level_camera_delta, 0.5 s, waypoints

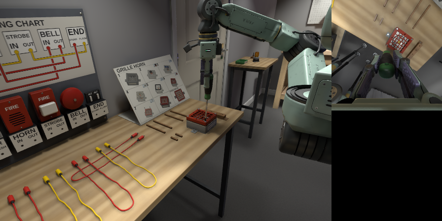R 143 214 677, 0 100 0, 16 0 99, 31. Base. Camera 449, -3 44 90, 100 6 0

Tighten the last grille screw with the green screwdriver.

R503500499500366500491
